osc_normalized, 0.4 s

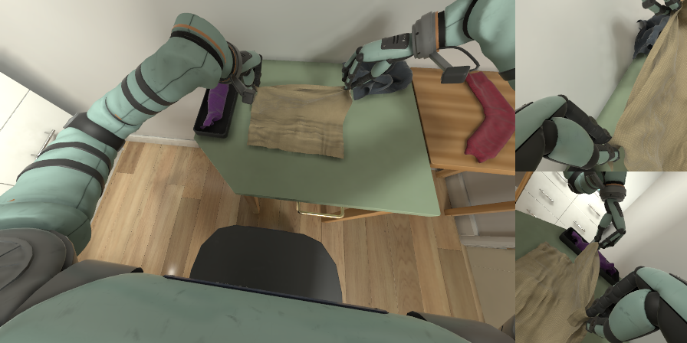R 553 -151 889, 2 18 -98, 21 96 18, 0, tips 11 34 104, 18 44 106, 4 45 105. L 546 74 872, 15 -6 -99, -91 37 -17, 0, tips 13 -32 105, 17 -43 106, 3 -39 106. Base. Camera 208 9 1203, 33 8 -94, 13 -99 -4

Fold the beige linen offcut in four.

[0.010, 0.003, -0.065, 0.000, 0.000, 0.000, 1.00, 0.000, 0.000, 0.000, 0.000, 0.000, 0.000, 0.000, 0.000, 0.000, 0.019, 0.004, -0.056, 0.000, 0.000, 0.000, 0.99, 0.000, 0.000, 0.000, 0.000, 0.000, 0.000, 0.000, 0.000, 0.000, 0.000, 0.000, 0.000]
